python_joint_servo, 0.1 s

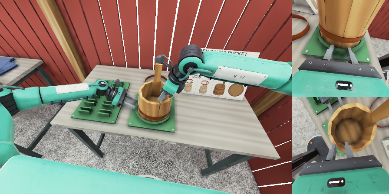R joints 92 32 -85 117 -90 76 15, 490 -9 1007, 10 32 -94, 95 -32 -1, 29. L joints 70 55 -95 99 -36 41 -88, 553 146 849, -1 -88 -47, -100 1 0, 44. Torso joints 599. Base. Camera 131 12 1389, 66 10 -74, 15 -99 0
right.servo_j([1.608, 0.550, -1.487, 2.047, -1.578, 1.318, 0.265])
right.gripper.move(0.029)
left.servo_j([1.225, 0.966, -1.660, 1.722, -0.631, 0.718, -1.532])
left.gripper.move(0.044)
torso.move(0.599)
base.move(0.000, 0.000, 0.000)

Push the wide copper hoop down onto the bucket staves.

right.gripper.move(0.044)
